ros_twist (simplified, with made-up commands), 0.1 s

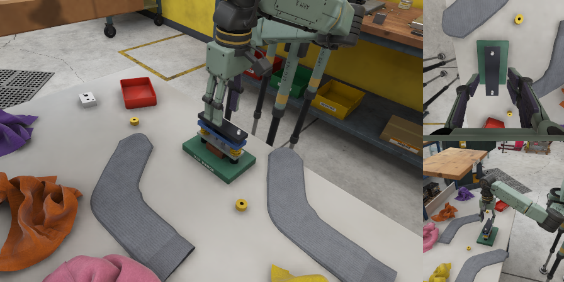R 608 311 149, 0 1 -100, 99 11 0, 56. Base. Camera 959 652 480, -52 -55 -66, -77 64 7

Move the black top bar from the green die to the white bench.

twist: {linear: {x: 0.000, y: -0.005, z: -0.003}, angular: {x: 0.00, y: 0.00, z: 0.00}}
gripper: {position: 0.056}
cmd_vel: {linear: {x: 0.000, y: 0.000}, angular: {z: 0.00}}
